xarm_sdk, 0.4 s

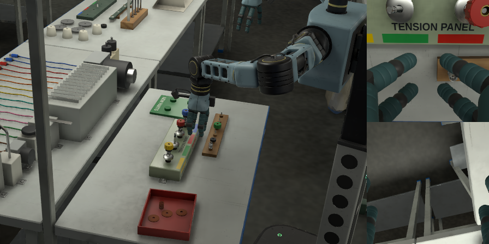R 426 -204 285, 0 0 -100, 0 100 0, 112, tips 19 -66 131, 19 66 131, -19 66 131, -19 -66 131. L 340 393 107, 0 0 -100, 26 -96 0, 22, tips 19 19 131, 19 -19 131, -19 -19 131, -19 19 131. Base. Camera -331 1830 981, 40 -79 -47, -88 -48 6
right.set_servo_cartesian([425.7, -204.2, 284.6, -180.0, -0.1, 180.0])
right.set_gripper_position(850)
right.move_thumb(18.6, -65.8, 131.2)
right.move_index(18.6, 65.7, 131.2)
right.move_middle(-18.6, 65.7, 131.2)
right.move_ring(-18.6, -65.7, 131.2)
left.set_servo_cartesian([339.8, 393.0, 107.2, -179.8, -0.3, 15.4])
left.set_gripper_position(168)
left.move_thumb(18.6, 19.3, 130.9)
left.move_index(18.6, -18.9, 130.8)
left.move_middle(-18.6, -18.5, 131.0)
left.move_ring(-18.6, 18.7, 131.2)
base.move(0.0, 0.0, 0.0)

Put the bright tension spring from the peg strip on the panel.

right.set_servo_cartesian([425.7, -204.4, 284.6, -180.0, 0.0, 180.0])
left.set_servo_cartesian([291.3, 335.4, 62.0, -180.1, 0.0, 15.4])
left.set_gripper_position(170)
left.move_thumb(18.8, 19.3, 131.0)
left.move_index(18.6, -18.8, 130.9)
left.move_middle(-18.6, -19.0, 130.6)
left.move_ring(-18.6, 19.3, 131.3)
base.move(0.0, -0.1, 0.0)
